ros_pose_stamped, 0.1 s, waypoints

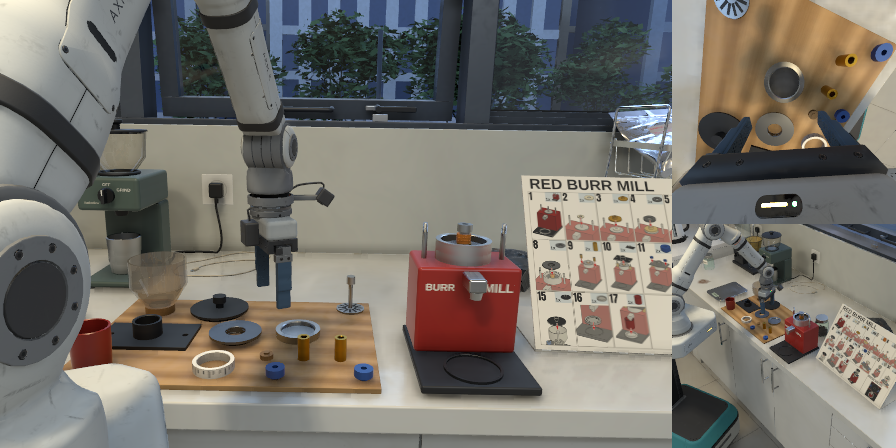R 354 406 893, 1 0 -100, 3 -100 0, 96. Base. Camera 154 -308 1158, 39 90 -21, 92 -39 2
pose: {position: {x: 0.3545, y: 0.4062, z: 0.8927}, orientation: {x: -1.000, y: -0.014, z: -0.005, w: 0.001}}
gripper: {position: 0.0956}
base: {forward: 0.0000, left: 0.0000, turn_left: 0.000}

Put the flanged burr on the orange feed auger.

pose: {position: {x: 0.2975, y: 0.4314, z: 0.8665}, orientation: {x: -1.000, y: -0.010, z: -0.002, w: 0.000}}
base: {forward: 0.0008, left: 0.0000, turn_left: 0.001}
